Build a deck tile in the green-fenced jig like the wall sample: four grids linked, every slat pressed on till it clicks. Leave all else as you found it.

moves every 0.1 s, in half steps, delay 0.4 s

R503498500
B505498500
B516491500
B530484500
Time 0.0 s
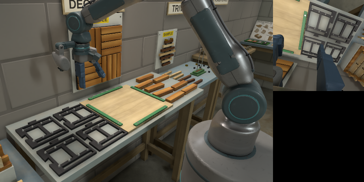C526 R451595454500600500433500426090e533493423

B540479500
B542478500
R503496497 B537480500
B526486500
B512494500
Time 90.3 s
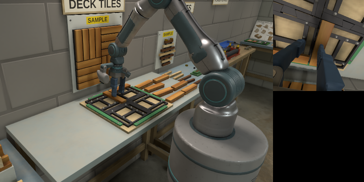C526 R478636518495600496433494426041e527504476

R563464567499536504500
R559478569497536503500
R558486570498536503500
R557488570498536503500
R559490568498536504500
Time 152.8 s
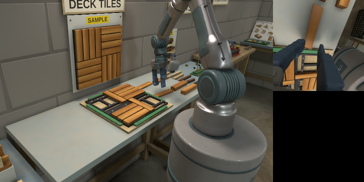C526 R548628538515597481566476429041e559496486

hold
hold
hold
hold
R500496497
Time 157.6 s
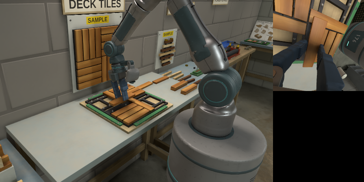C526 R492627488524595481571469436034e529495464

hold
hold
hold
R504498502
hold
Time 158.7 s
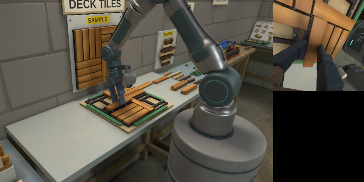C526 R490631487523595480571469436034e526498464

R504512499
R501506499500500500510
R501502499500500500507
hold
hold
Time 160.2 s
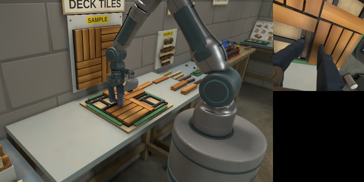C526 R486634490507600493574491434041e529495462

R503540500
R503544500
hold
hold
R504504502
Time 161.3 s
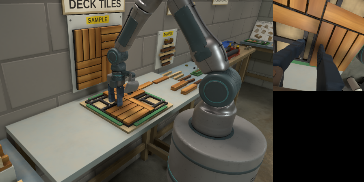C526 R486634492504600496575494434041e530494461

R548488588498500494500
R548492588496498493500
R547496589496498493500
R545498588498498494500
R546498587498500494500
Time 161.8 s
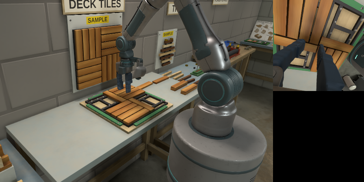C526 R497625513508599492575489435041e538493470

R546500587498500494500
R545504588498498494500
R544508587498498494500
R545512585498500494500
R542518580498500494500
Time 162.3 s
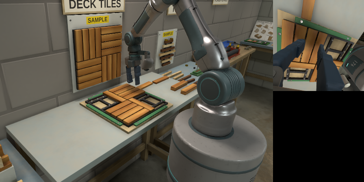C526 R510624537513598488575482436041e542500484

R536522569499498496500
R525524550500498497500
R516524528
R506514510502500499500
hold
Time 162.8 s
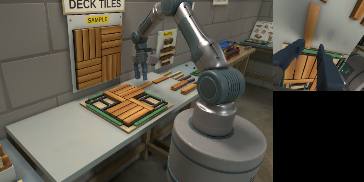C526 R522627561518597484574476438041e545514500

hold
R500496497500500500500
R500498497
R500502497
R499514496
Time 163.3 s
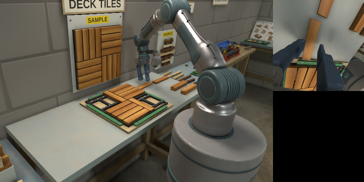C526 R526633569520597483574474438041e546521505

R499528496
R500538497
R500538497
R500528497
R500516497500500500495
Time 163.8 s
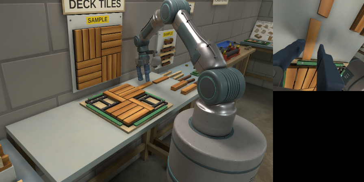C526 R526634569520597483574474438041e545522506

R500506497
R502506496
hold
hold
R502502496499500498493
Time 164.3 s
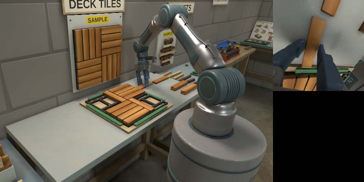C526 R526643569520597483574474438040e544526508

hold
R503502495499500498493
hold
R505490496
R507470499
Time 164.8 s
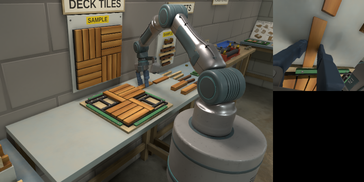C526 R525643570519597484575475438035e544527508

R502444496500496500500
R490428479500486500500
R478432461502476499500
R470450449500468497500
R465468444499464498500
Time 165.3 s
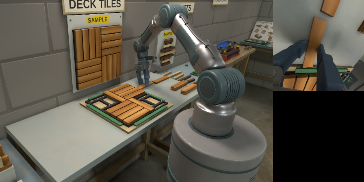C526 R526641570520597483574474438034e545526508

R463476443497462499500
R463480445499462498500
R461484445499464498500
R458488447499464498500
R459490447498464501500
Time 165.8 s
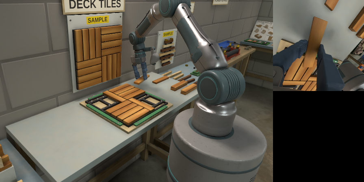C526 R520627560524596489587474458034e542512497

R457492449500464500500
R457492449500462500500
R455494450500462498500
R455494451500464498500
R454498451500464500500
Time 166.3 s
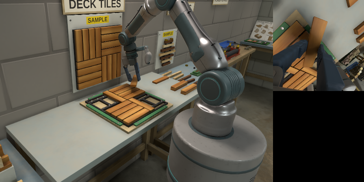C526 R509623546528596497596472491034e536505486

R455500452500464500500
R453500454500464500500
R451502455500462500500
R450504457500462500500
R450508456500464500500
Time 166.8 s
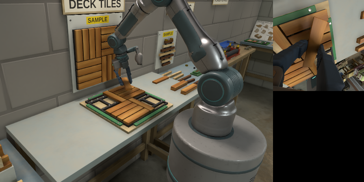C526 R497623533528596508592471524034e530501475

R452512459500464500500
R453516462500466500500
R462522468500472500500
R474528478499482502500
R488524489499490501500
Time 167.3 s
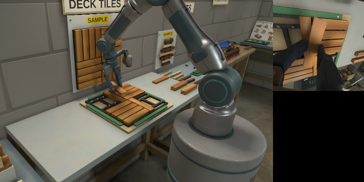C526 R483624521525595517578469555034e524500467

hold
R501498499
hold
hold
R503508500501500499500
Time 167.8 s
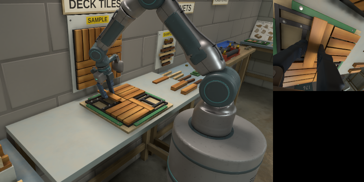C526 R474631514521595522564469571034e518503463

R503518500
R501522499
R501516499501500501500
R503510500
R504504499500500500510
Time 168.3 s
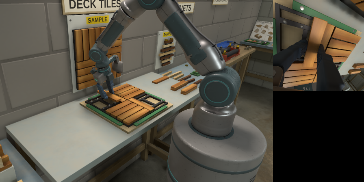C526 R474632514521595523563469571034e518504464

R504502499500500500507
hold
hold
R503500500500500500500
R503490500494500505500
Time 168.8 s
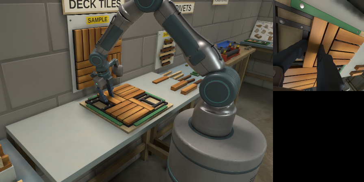C526 R474636514521595523564469571034e516506464

R501480499488500511500
R491482484483500516500
R478492471480500519500
R480502478484500515500
R493510493491500508500
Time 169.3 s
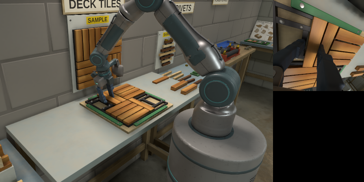C526 R474636514519596521564471571041e517505465

R501520499496500504500
R503528500
R501534499
R501546499
R501548499
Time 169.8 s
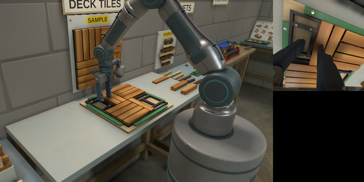C526 R470635510506599508566490574041e521503467

hold
hold
R506506500
R514470506499504499500
R545450524501518499500
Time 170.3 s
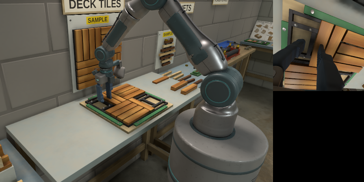C526 R470636510505600508567491574041e520504468

R579446539503530500500
R596464548503536500500
R596478552503536497500
R593484553502536494500
R595486552503538495500
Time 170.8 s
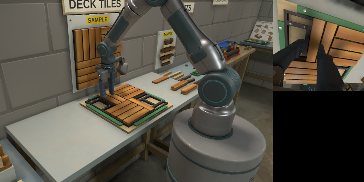C526 R476630513507599507573490568041e524501467

R594490553503538495500
R595492553503538495500
R594492552502536494500
R595494553502536494500
R595496552501536494500
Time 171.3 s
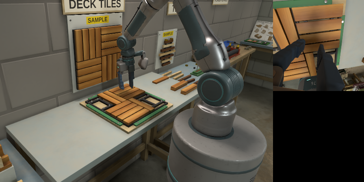C526 R502625527512599506591487539041e538495472

R593498552501536494500
R592498551500538494500
R592498551500538494500
R594500550502536494500
R594502551501536494500
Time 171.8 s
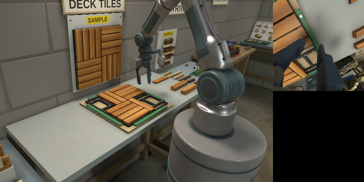C526 R528624542517599501598483505041e549495480

R593504552499536494500
R592506550499536496500
R591508550500536496500
R590510549500536496500
R586514547499534494500
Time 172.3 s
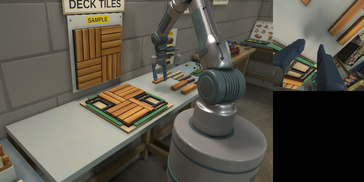C526 R553625557520598494593479471041e559499491

R578518541500530496500
R557520530500522497500
R536520519500514497500
R517514507500508497500
hold
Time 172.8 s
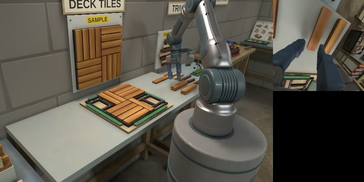C526 R578628570520597485578475442041e571508503

hold
hold
hold
hold
hold
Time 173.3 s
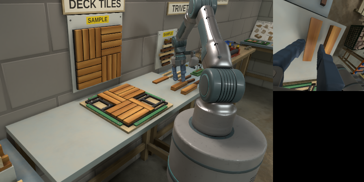C526 R585632574520596482571474435041e576515508

R497496497
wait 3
R503508497501500501500
R504518496500498503500
R504524496
R501522499
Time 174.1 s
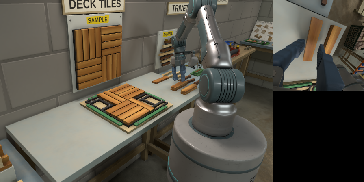C526 R584632574520596483571474435041e575515508

R500518497
R500514497501500499495
R500506497
R500502497
hold
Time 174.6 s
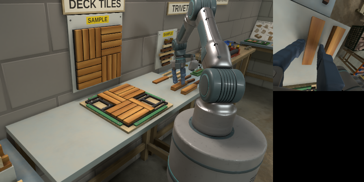C526 R585638574519597483572474436041e576517510

R500498497501500501493
hold
hold
hold
R499484496500500500493
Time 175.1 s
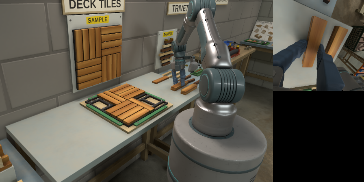C526 R585640574519597483572474435035e576518511

R497464497500500500504
R481452488500494500500
R456450470499482499500
R431454457499474499500
R420464450499470498500
